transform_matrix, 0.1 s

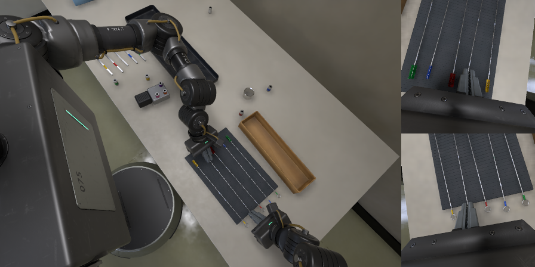R 477 -265 19, -11 46 -88, 97 24 0, 2. L 416 -21 21, 12 -47 -87, -97 -24 0, 3. Base. Camera 268 -176 790, 19 31 -93, 91 -40 6
right matrix: -0.212 0.970 -0.114 0.477 0.852 0.241 0.464 -0.265 0.478 0.001 -0.878 0.019; gripper: 0.002
left matrix: 0.211 -0.970 0.118 0.416 -0.847 -0.242 -0.474 -0.021 0.488 0.000 -0.873 0.021; gripper: 0.003
base: 0.000 0.000 0.000

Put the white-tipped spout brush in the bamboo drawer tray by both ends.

right matrix: -0.211 0.971 -0.115 0.477 0.853 0.241 0.464 -0.265 0.478 0.000 -0.878 0.021; gripper: 0.000
left matrix: 0.214 -0.969 0.119 0.418 -0.848 -0.245 -0.471 -0.021 0.485 0.000 -0.874 0.021; gripper: 0.000
